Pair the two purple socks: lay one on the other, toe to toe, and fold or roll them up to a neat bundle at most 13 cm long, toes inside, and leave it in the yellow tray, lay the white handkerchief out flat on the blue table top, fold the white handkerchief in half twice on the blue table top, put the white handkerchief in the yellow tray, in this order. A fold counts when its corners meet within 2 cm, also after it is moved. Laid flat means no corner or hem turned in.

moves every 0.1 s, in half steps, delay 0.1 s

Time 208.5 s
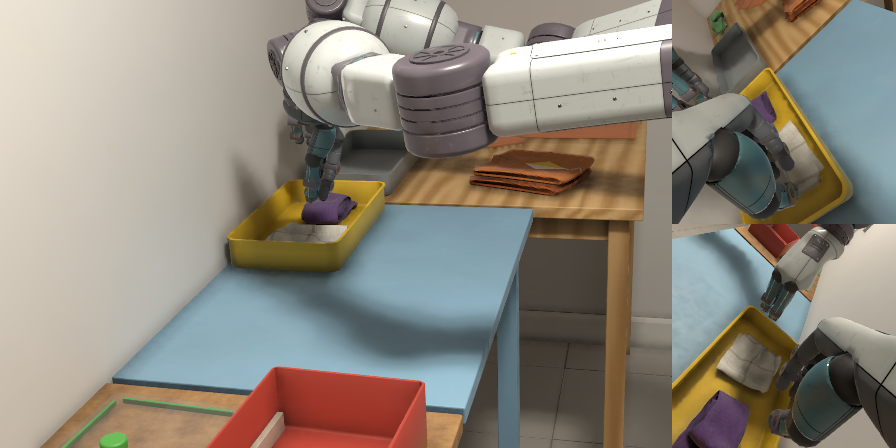C520 R480627717485599504473500404025t522535653i530581655m506580655e594602714 L482640659477596484473478406012t522460653i530427654m506428654e530577544

L489526512477500509500t499497500i500505500m500505500
L491528511477500509500t499497500i500505500m500505500e517484558
L493530510482500509500t500497500i500505500m500505500
L493542506489500505500t500497500i500505500
L496554501494500502500t500496501
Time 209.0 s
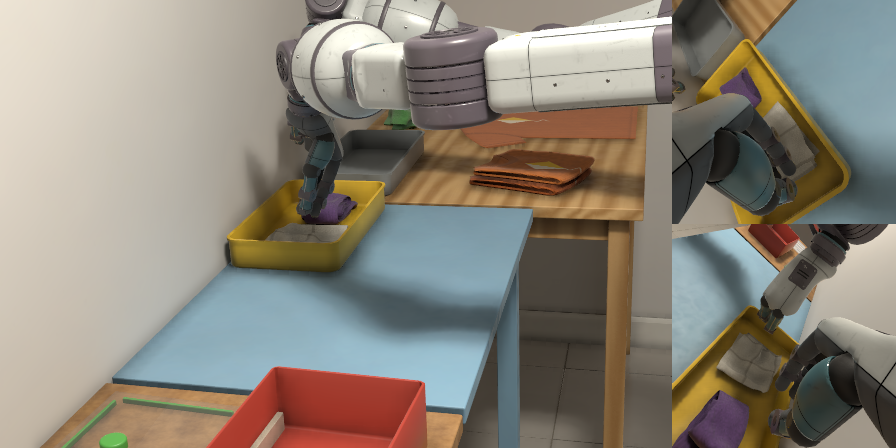C520 R480627717485599504473500404025t522535653i530581655m506580655e594602714 L479648661471590468475460412000t521455653i530434655m506435655e534576558

L499554498
L501544502t500496500
L501526502501502502500t500496499i500502499m500501500
R500500500 Lt501486495i499509496m500504498
Lt503474489i499517492m500508495
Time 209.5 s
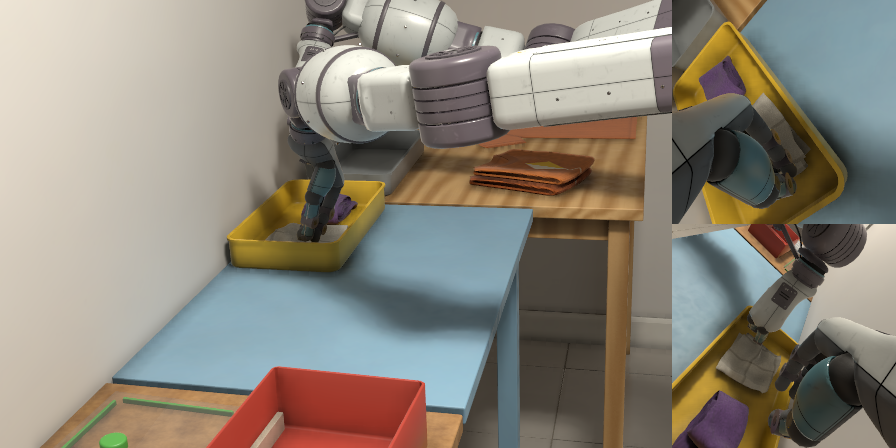C520 R480627717485599504473500404025t522535653i530581655m506580655e594602714 L479658661470590467474459412000t521451653i530437654m506437654e536581560

Lt503481493i499513495m500505497
L500504500t502490496i500507497m500501499
L502516499t501498499i500502499m500498501
L502528501t501501500i501500500e504508505
L502534501t500501500
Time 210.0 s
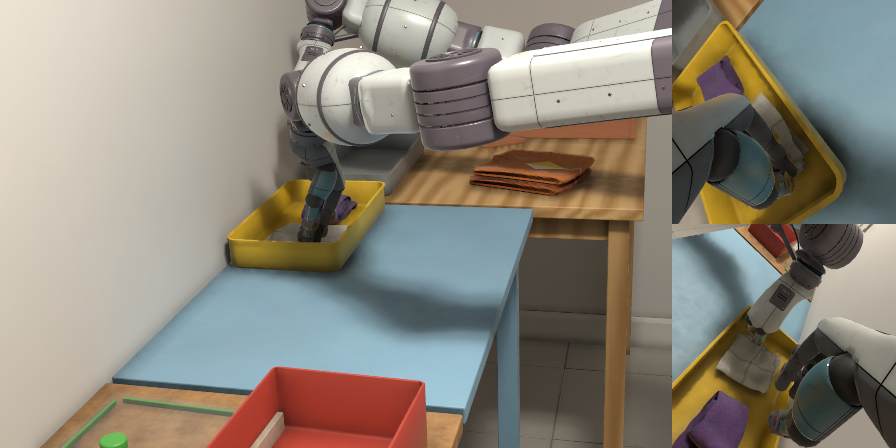C520 R480627717485599504473500404025t522535653i530581655m506580655e594602714 L479662661470590467474459412000t521450652i531436655m506438653e536582561

L501530502
L497522503
L492508509t501494498i499505498m501501500
R500500500 L491502511t503480492i498514494m501506497
L493502510t505468485i498522490m501510495
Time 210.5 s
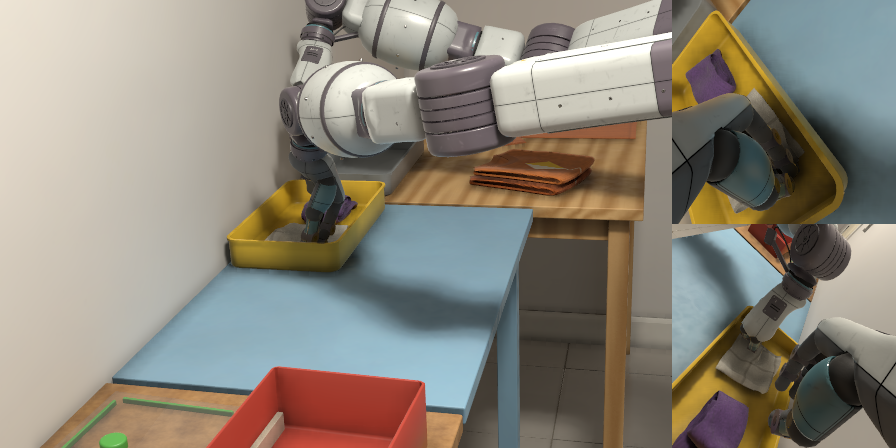C520 R480627717485599504473500404025t522535653i530581655m506580655e594602714 L478666663470590467474459412000t520449652i530437654m506438653e538585565

L495500506t505468485i498522489m501510495
Lt506470486
Lt506470486i499522489
hold
L501500502
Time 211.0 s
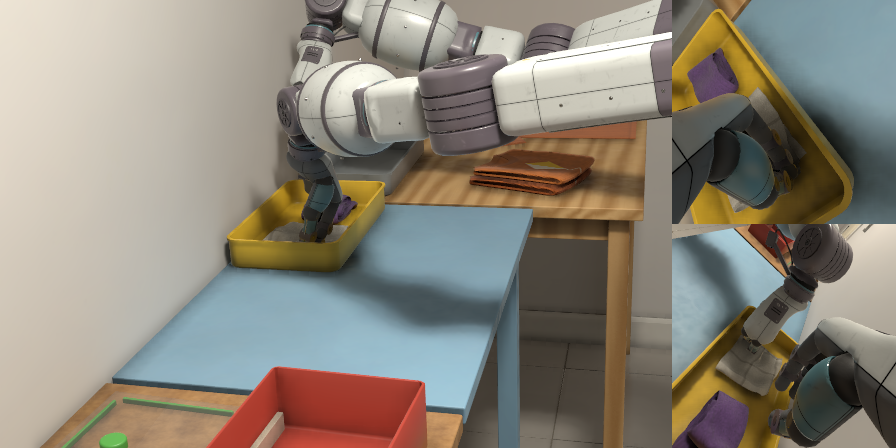C520 R480627717485599504473500404025t522535653i530581655m506580655e594602714 L478666664470590467474459412000t520448651i530438654m507439653e539585566

L504500505
L507500508
L511500509
L511500509
L510496507
